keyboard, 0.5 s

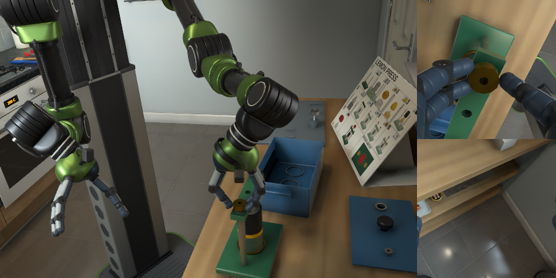R -287 494 621, 29 71 -64, -68 -32 -66, 126, tips 0 -75 146, 12 74 147, -12 74 147. L 16 506 653, -1 100 -1, -100 -1 7, 25, tips 0 21 144, 12 -20 146, -12 -21 146. Base. Camera 707, -4 47 88, 100 9 0

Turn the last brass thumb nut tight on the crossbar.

L> d2 s1 q54 x1 thumb 0 2 1 index 0 -1 0 middle 0 -1 0
